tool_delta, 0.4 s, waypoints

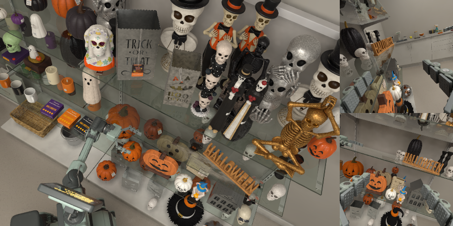R 178 1288 262, 33 7 94, 94 -4 -33, 116. L 25 1288 726, 92 8 -39, -39 2 -92, 116. Camera 2412, 13 80 59, 99 -16 0

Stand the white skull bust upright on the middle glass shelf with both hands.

R503495503502500500500 L505498489503500500500
